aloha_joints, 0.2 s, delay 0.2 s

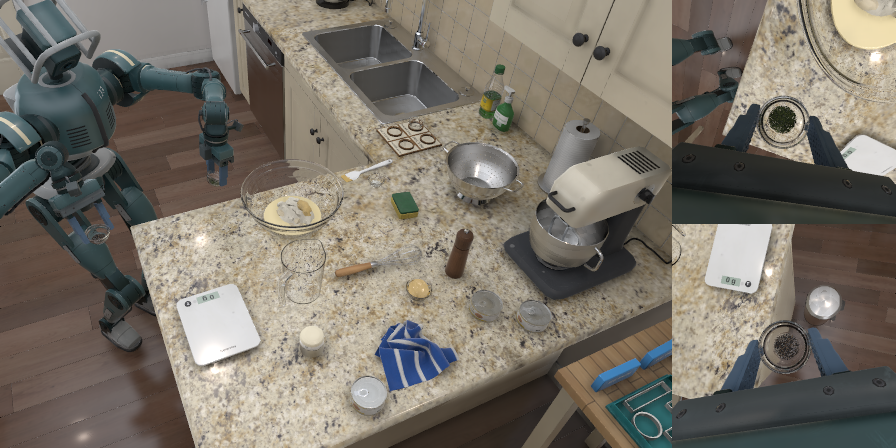R joints 78 66 -47 121 -106 107 58, 448 -326 226, 49 -12 -86, -24 -97 1, 57. L joints 97 11 -76 61 -86 104 119, 543 38 186, -4 -8 -100, 92 -40 0, 57. Torso joints 399. Base. Camera 1363 -938 1240, -29 65 -70, 89 45 5
[1.695, 0.187, -1.330, 1.071, -1.504, 1.816, 2.076, 0.52, 1.369, 1.146, -0.813, 2.114, -1.854, 1.873, 1.019, 0.52, 0.399, 0.000, 0.000, 0.000]

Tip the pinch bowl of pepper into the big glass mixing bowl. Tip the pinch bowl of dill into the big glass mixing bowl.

[1.695, 0.187, -1.330, 1.072, -1.503, 1.816, 2.077, 0.43, 1.369, 1.146, -0.813, 2.114, -1.854, 1.874, 1.020, 0.43, 0.399, 0.028, 0.064, -0.060]
